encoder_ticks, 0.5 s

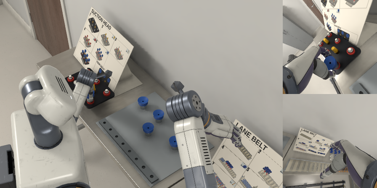R joints 100 34 -58 110 -106 112 -113, 500 -118 519, 0 0 -100, 100 0 0, 96, tips 15 -12 123, 21 106 124, 4 106 125, -13 107 122, -28 104 102. L joints -8 10 56 120 -12 -95 39, 228 613 107, 1 0 -100, 10 -100 1, 49, tips 15 -14 124, 24 -79 125, 6 -79 126, -10 -40 62, -22 -39 56. Torso joints 841. Base. Camera 122 -775 1445, 18 69 -70, 96 -28 -3
3191,2429,1390,3295,837,3324,757,96,15,-12,123,21,106,124,4,106,125,-13,107,122,-28,104,102,1962,2156,2684,3413,1911,965,2491,49,15,-14,124,24,-79,125,6,-79,126,-10,-40,62,-22,-39,56,841,0,0,2048

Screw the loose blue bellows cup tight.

3190,2432,1391,3299,839,3324,758,96,15,-12,123,21,106,124,4,106,125,-13,107,122,-28,104,102,2038,2157,2656,3371,1753,882,2622,28,15,-21,125,24,-75,125,6,-74,126,-10,-40,66,-21,-39,60,841,0,0,2048
